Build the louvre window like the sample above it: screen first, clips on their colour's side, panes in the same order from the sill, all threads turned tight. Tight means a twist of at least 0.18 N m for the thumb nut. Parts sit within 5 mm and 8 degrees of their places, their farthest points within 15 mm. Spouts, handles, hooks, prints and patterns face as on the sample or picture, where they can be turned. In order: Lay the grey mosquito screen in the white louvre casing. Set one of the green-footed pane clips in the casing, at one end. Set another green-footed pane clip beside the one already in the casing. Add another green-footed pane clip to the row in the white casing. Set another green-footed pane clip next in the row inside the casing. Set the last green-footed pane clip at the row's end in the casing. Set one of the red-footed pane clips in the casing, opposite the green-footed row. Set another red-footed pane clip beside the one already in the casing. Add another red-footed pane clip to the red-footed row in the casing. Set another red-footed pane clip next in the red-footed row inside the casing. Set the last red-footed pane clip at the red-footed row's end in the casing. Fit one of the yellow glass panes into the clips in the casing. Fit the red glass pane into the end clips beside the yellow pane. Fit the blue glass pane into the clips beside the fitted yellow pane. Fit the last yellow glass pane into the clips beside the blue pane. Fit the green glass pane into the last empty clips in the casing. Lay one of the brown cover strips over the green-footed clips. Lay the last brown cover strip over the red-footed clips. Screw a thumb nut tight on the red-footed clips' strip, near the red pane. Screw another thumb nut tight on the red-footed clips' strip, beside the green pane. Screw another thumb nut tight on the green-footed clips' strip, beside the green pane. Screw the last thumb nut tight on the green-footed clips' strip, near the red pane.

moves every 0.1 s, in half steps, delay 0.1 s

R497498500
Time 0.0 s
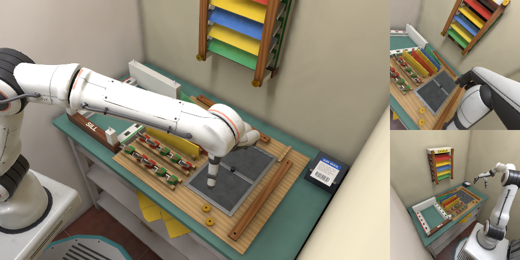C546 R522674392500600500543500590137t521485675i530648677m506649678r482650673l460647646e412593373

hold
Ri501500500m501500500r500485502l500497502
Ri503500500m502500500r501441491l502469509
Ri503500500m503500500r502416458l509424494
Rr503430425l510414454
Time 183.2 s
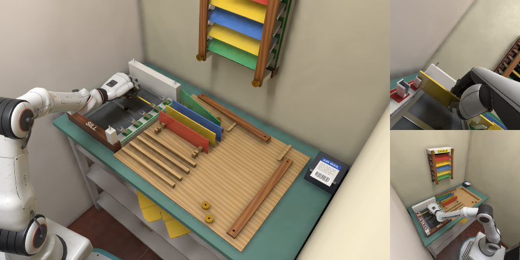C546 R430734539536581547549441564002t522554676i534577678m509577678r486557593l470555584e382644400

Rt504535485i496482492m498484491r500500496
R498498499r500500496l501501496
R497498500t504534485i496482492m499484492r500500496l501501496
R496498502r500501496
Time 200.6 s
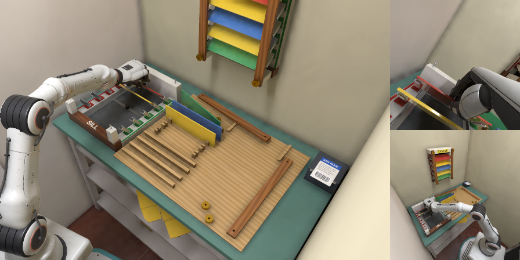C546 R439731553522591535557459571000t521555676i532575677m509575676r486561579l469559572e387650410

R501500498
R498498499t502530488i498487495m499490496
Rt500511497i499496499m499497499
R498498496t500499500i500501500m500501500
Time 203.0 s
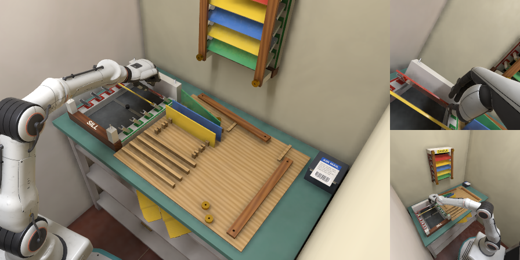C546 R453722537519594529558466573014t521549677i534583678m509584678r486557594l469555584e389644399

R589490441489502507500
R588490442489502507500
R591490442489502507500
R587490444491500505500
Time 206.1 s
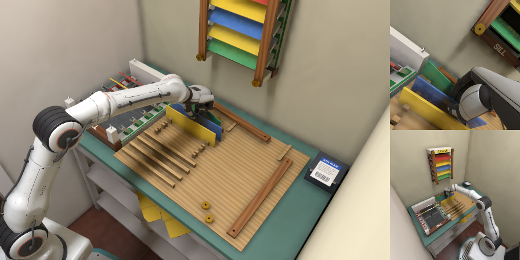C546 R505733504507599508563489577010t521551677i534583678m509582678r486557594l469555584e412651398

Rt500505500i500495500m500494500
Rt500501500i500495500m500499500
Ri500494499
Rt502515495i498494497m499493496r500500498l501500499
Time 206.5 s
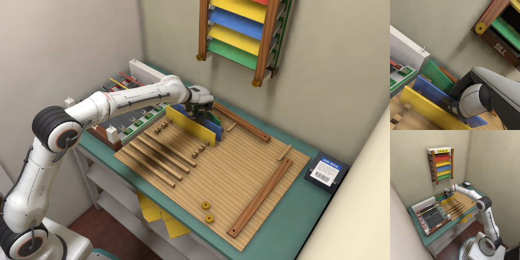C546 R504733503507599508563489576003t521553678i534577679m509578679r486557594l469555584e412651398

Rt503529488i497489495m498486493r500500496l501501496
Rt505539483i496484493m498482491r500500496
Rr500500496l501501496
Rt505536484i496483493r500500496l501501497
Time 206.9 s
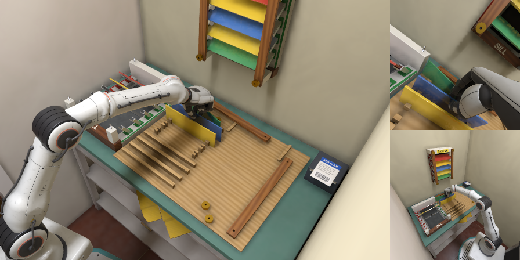C546 R504734503507599508563489576000t521556676i534576678m508577678r486557590l470556581e412651398

R498486499r500500496l501501497
R498466499r499501496l500501497
R498446499r499501496l500500497
R498434499503500500500r500501496l500501497
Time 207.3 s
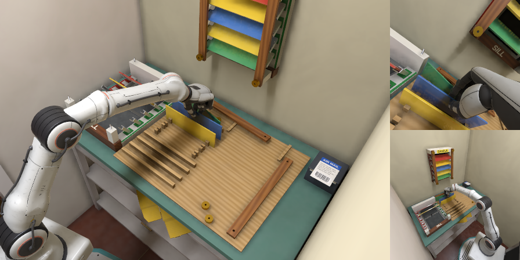C546 R504729503507599509563489576000t521556676i535576678m508576678r486557585l470558577e411651397

R491424498505500497500
R481410498508500493500r500501497l500501497
R463404501510500490500
R441412503512500489500r499502498l500501498
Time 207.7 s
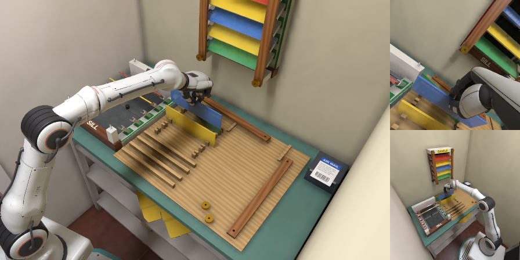C546 R502712504511599513563483576000t521556676i535576678m508576678r486558581l469559573e407647394

R420434507512500489500
R403454512513500487500
R400474512513498487500r500502499
R407488510512498489500
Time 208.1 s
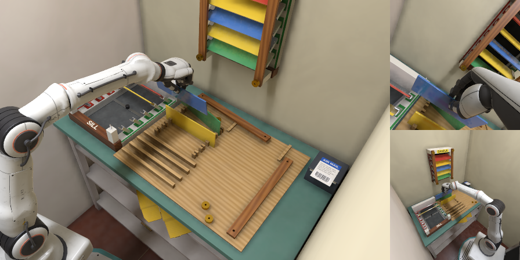C546 R484699506520595524561469573000t521556676i535576678m508576678r486560579l469560572e394639384

R418498509510500490500
R430500507511500493500
R441502506509500495500
R448502504507500495500
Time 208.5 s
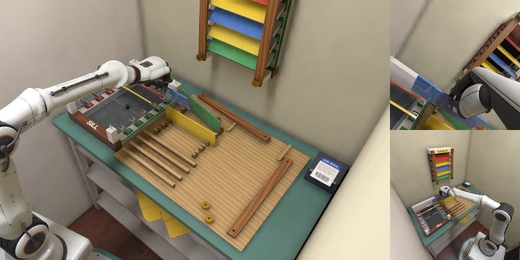C546 R467698508527591532558458570000t521556676i535576678m508576678r486561579l469560572e383636375

R448504504507500495500
R448506504508500493500
R447506506508500493500
R448506507507500495500
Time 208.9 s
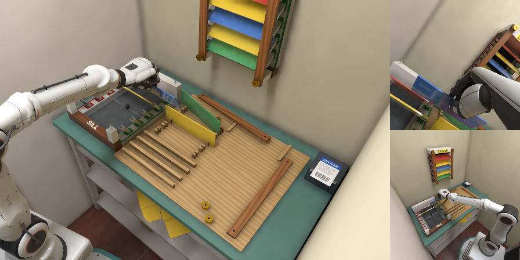C546 R456699510532587537556451567000t521556676i534576678m508576678r486561579l469560572e379635370

R449506505507500495500
R442510505508500493500
R422516507510500490500
R407518510514500489500
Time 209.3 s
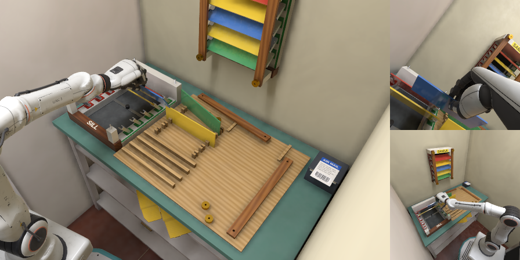C546 R441702512538582543552443563000t521556676i535576678m508576678r486561579l469560572e377634366

R396522514514498489500
R399526513512498489500
R410530512509500492500
R426530512508500493500
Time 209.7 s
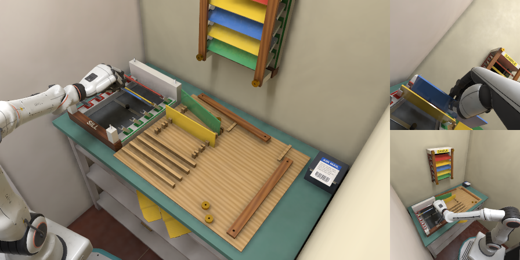C546 R419707515544574551547433557000t521556676i534576678m508576678r486561579l469560572e375634369

R453528513505500497500
R477530512501500498500t504536484i495483492
R497524510
R505514507500498500500
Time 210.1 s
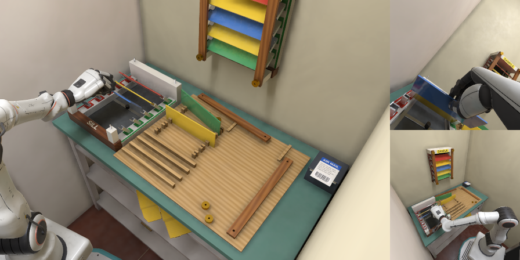C546 R412713518546571553545430555000t521556676i534576678m508576678r486561579l469560572e375635374

R506508502
hold
hold
hold
hold
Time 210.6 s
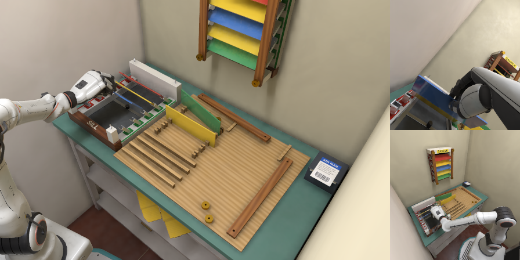C546 R412714519546572553545430556000t520556676i533576678m508576678r486561579l469560572e375635376

hold
hold
R503496497
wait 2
R501498498
R504502501497502500500
R506504505494502501500
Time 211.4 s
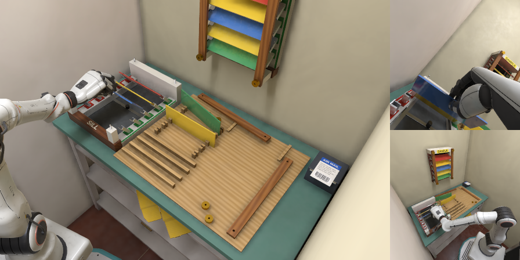C546 R413714519546572553545430556000t520556676i533576678m508576678r486561579l469560572e375635376

R505504507494502501500
R505504507496502502500
R505510507497502500500
R506514505498500499500
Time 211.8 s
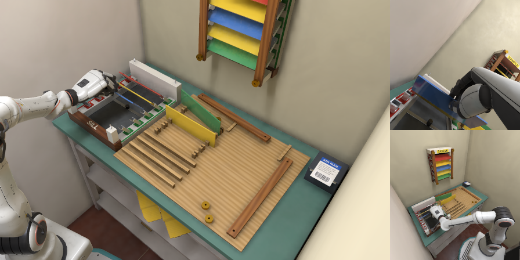C546 R414716520546574549547433558000t520556676i533576678m508576678r486561579l469560572e375636379

R504510501494496501500
R500500497492494504500
R494494501495496503500
R492498504
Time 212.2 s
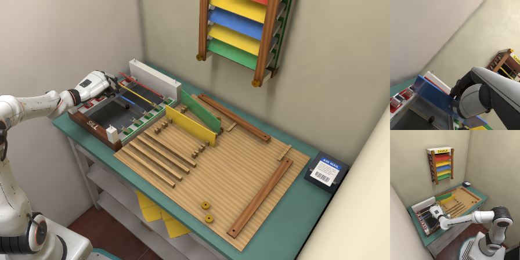C546 R414718521544577546546436562000t520556676i533576678m508576678r486561579l469560572e375636380

R497504500503498503500
R505506497506496505500
R508504496501500508500
R506498499494504511500
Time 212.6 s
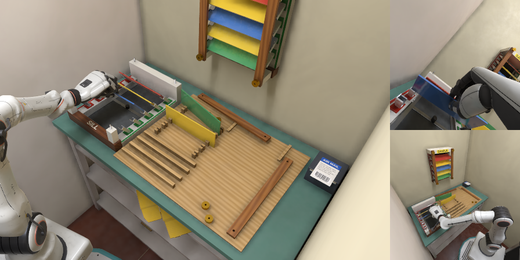C546 R414719522542577548546436562000t520556676i533576678m508576678r486561579l469560572e375636380

R502496501495504509500
hold
R501498498500500500500
hold
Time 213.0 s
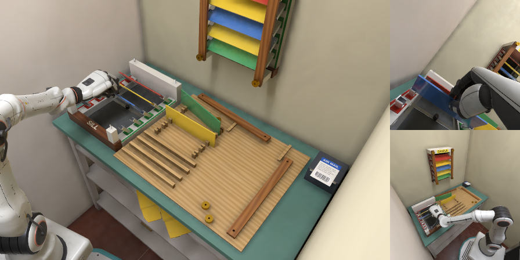C546 R414720522538581545551441562000t520556676i533576678m508576678r486561579l469560572e375636380

hold
R500498497
hold
hold
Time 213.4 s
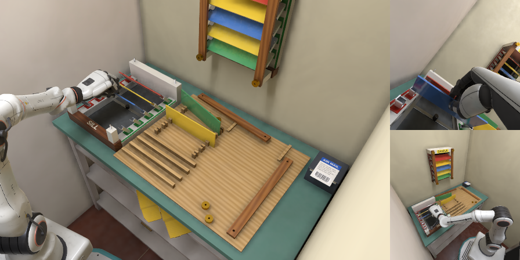C546 R414720522538581545551441562000t520556676i533576677m508576678r486561579l469560572e375636380

R500498497
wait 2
R503504500
R506512502501500498500
R509518502505500497500
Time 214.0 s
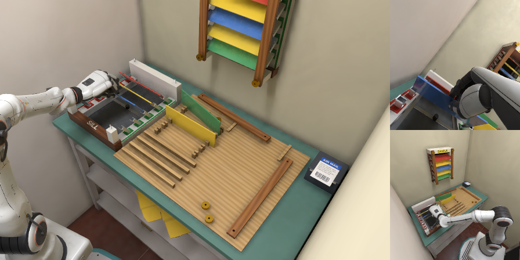C546 R415720522539580545551440562000t520556676i533576677m508576678r486561579l469560572e375636381

R510524503505500497500
R513530506505500497500
R515534507505500497500t503536484m500483491
R518536507505502497500
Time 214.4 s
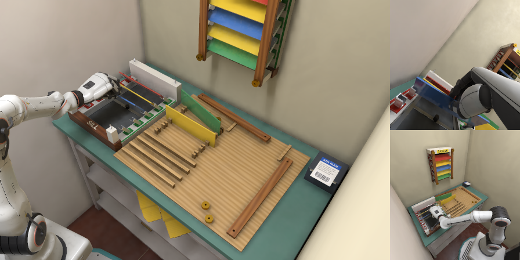C546 R415723524541577549548436560000t520556676i533576677m508576677r486561579l469560572e375637384

R519538508t505536484i496484493
R520540511
R518538509
R515544510499498502500
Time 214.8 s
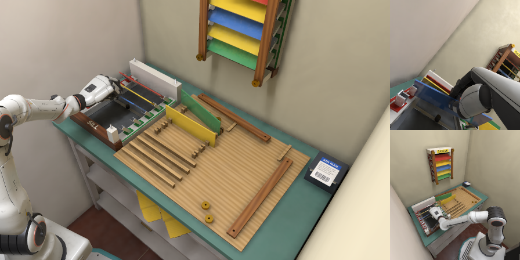C546 R417726525543575551548434558000t521557676i533577678m512577677r486561579l469560572e376638388

R515550510
hold
hold
R505526504
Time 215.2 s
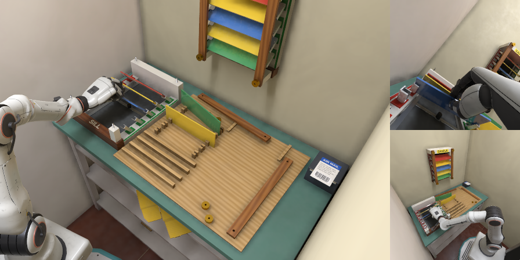C546 R419729526543574551547433557000t521558676i533578678m512578678r486561579l469560572e376639391

hold
R499516502497500500500
hold
hold
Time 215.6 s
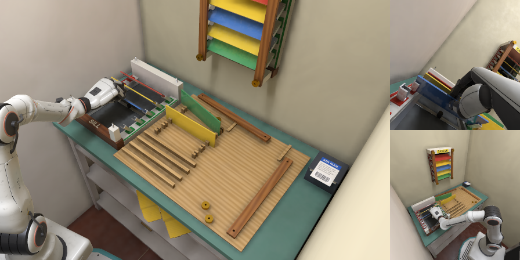C546 R419730527542575552548433557000t521558676i533578678m512578678r486561579l469560572e377640392

hold
hold
R503514503t505537483i497481492m495480490
R506514505
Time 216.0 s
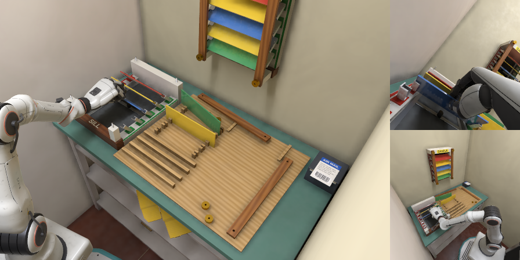C546 R419731527542575552548433557000t521558676i533578678m512578678r486561579l469560572e377640392

R508516506
R508516506
R509516508
R509518508
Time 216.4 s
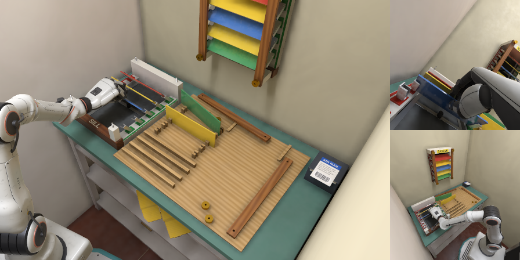C546 R420731528542575552548433557000t521558676i534577678m509577678r486561579l469560572e377640393

R508518506
hold
hold
hold
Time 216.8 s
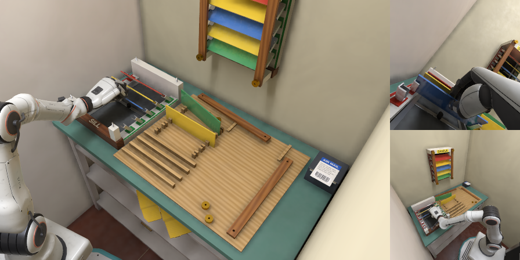C546 R421731529542575552548433557000t521558676i534577678m509578678r486561579l469560572e377640394

R503512503
R500506503
R499502502
R496498502t504529487i496486494m499485492
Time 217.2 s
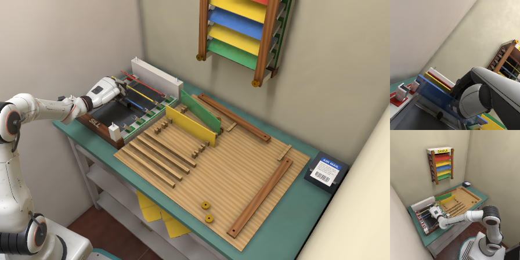C546 R421731529542575551548434558000t521557676i534577678m509577678r486561579l469560572e377640393

Rt501510497i499495499m500495498
Rt500499500i500501500m500501500
Rt500499500i501501500m500501500
R498500499t500499499i500502499m500502499
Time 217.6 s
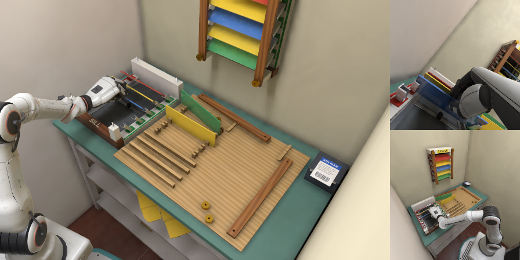C546 R420730529542575551548434558003t520555676i534579678m509579679r486561579l469560572e377640393

Rt501499500i500502500m500502500
Rt501496500i500505500m500505500r500499502l500499502
Rt501495500
Rt500496500i500502500m500502499r500497509l501497507
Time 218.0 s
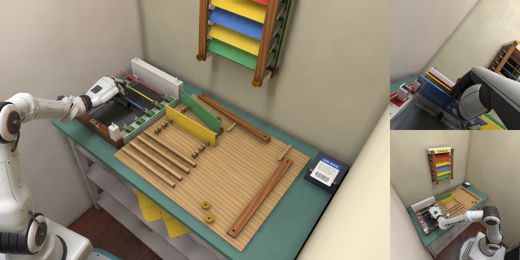C546 R420731529542575551548434558009t521552676i534583678m509583679r486560580l469559573e377640393

Ri499500500r500498506l502496506
Rr500496506l501498507
Rr500498505l500499505
Rl500501504
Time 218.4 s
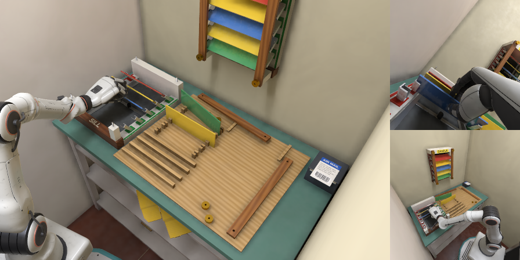C546 R420731529542575550548434558013t521550676i533583678m509583678r486556589l469555582e377640393

Rr500500503l501500503
Rr500501502
R500496497r500501502
R493482489
R486464479
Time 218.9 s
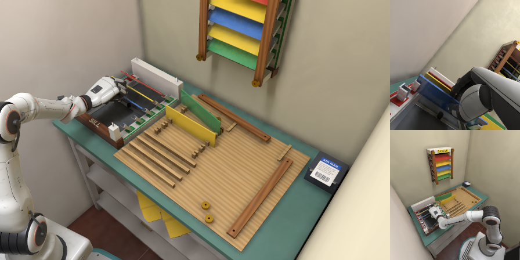C546 R420730529542575550548434558013t521550676i533583678m509583678r486556593l470556584e377640393

R494452472499500502500
R511452470495500503500
R546452468491500508500
R579456466487500513500
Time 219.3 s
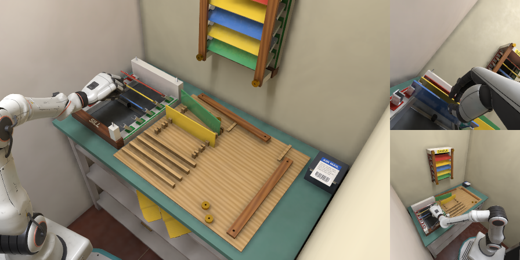C546 R420721523541577549549436560013t521550676i533583678m509583678r486557593l470555585e377636381

R592464466483500515500
R588470468483500515500
R574476472486500511500
R558482480490502510500
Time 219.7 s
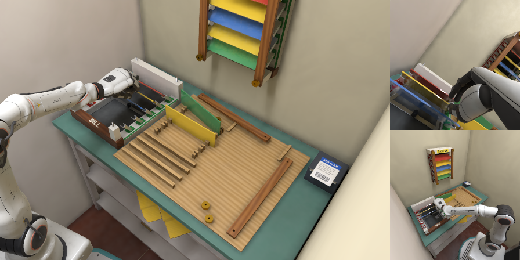C546 R439714516532586539554450567013t521550676i533583678m509583678r486557593l470555585e379635374

R548490482491502508500
R545492482492500507500
R545490482492500507500
R545492482491502508500
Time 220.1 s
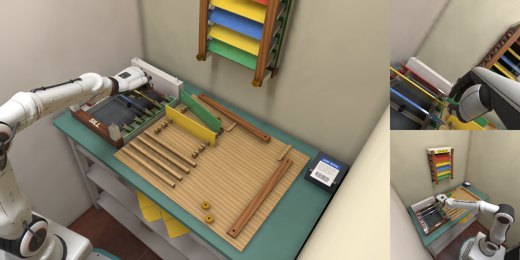C546 R448712513527590533557457570013t521550676i533583678m509583678r486557593l470556585e380635374

R547494484489502507500
R548496482489500507500
R548496482491500508500
R552496480490500510500
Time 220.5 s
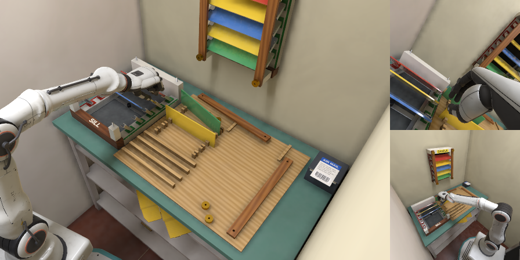C546 R459712509522594526560466573013t521550676i533583678m509583678r486557593l470556585e383636377

R566500476486500511500
R580504472484500513500
R589508469483500515500
R599512464482500516500
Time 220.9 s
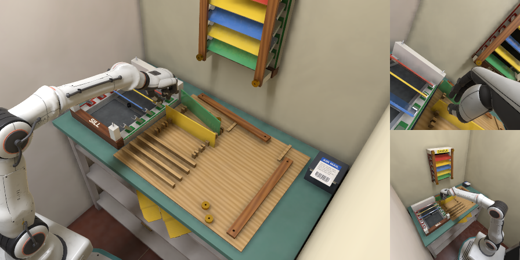C546 R472712504513598516562479575013t521550676i533583678m509583678r486557593l470556585e390638382

R595520466484500513500
R584524470487500510500
R559530478489500507500
R538534485495500503500
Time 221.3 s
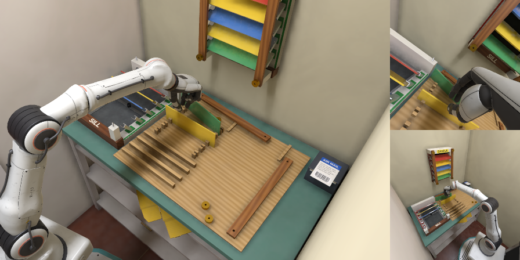C546 R492717497502600503563496577013t521550676i533583678m509583678r486557593l470556585e404645391

R518530491497502500500
R504520495
R497510500
hold
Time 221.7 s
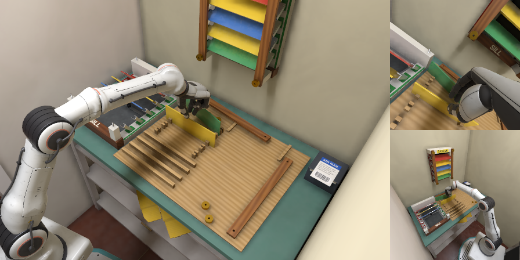C546 R497724495499600500564500577013t521550676i533583678m509583678r486557593l470556585e408647394

hold
hold
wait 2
R497498500
hold
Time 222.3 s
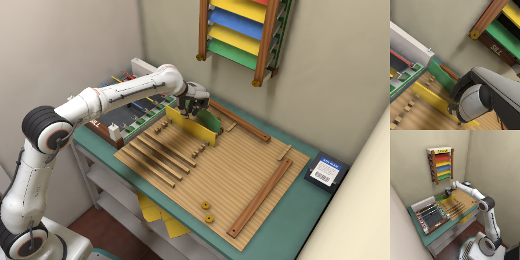C546 R497724495500600500564500577013t521550676i533583678m509583678r486557593l470556585e408647394

hold
hold
R499514494
R501530493
R499540494
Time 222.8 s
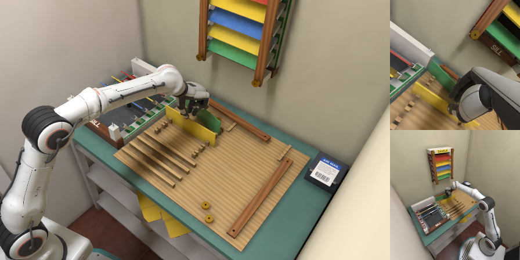C546 R497726495500600500564500577013t521550676i533583678m509583678r486557593l470556585e408647394

R500538497
R498532499
R498520499
R498510499
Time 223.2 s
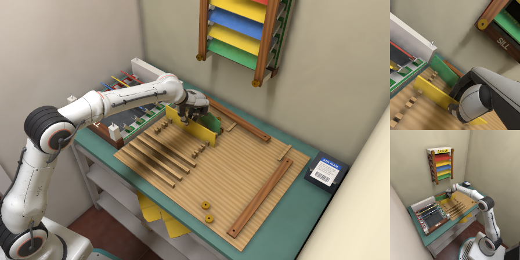C546 R497734495500600500564500577013t521550676i533583678m509583678r486557593l470556585e409648395

hold
hold
Rt500501500i500498500m500498500
Rt500504500i500496500m500495500
hold
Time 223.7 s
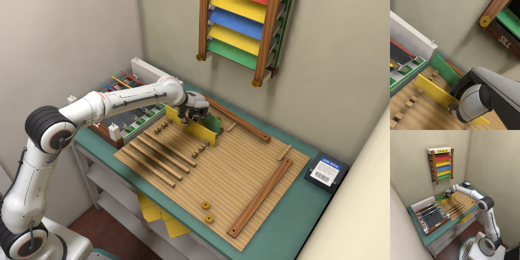C546 R497735495500600500564500577011t521550676i533582678m509582678r486557593l470556585e409648395

Rt500503500i500496500m500495500
Rt500503500i500496500m500495500
Rt500503500i500496500m500499500
Rt500499500i500495500m500501500
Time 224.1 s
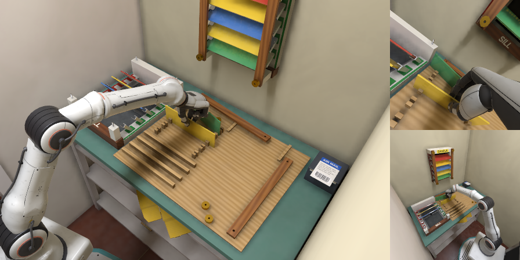C546 R497735495500600500564500577004t521553676i534578678m509577678r486557593l470556585e409648395

Rt501507498i499497499m499496498
Rt502521493i498491496m499489495r499501497l500501497
Rt504534486i496486493m499484492r500500496l501500496
Rt504535484i496484492m499483491r500500496l501500496
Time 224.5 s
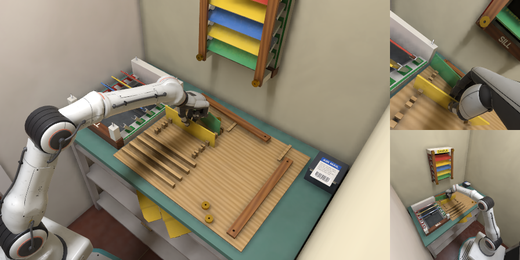C546 R497735495500600500564500577000t521555676i534576678m509576678r486557592l470556583e409648395

Rt504535485i496483493m498482491r500500496l501501496
Rt504534485r500500496l501501496
Rr500501496
Rr500501496l500501497
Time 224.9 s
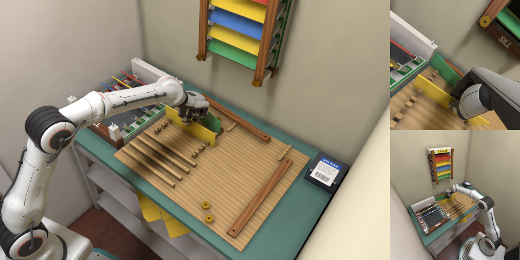C546 R497735495500600500564500577000t521556676i533576678m509576678r486557586l470557578e409648395

R500494497r499501496l500500497
R500476497r499501496l500501497
R498456499
R496442499501500498500r500502498l500501498
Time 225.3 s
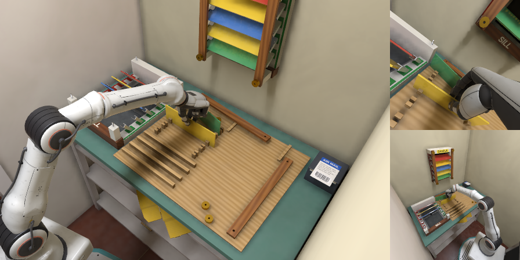C546 R498734495500600500564500577000t521556676i533576678m509576678r486558582l470558575e409648394

R492438501503500497500
R477426512507500495500
R460420524509500492500r499502499l500501499
R438428532512500489500
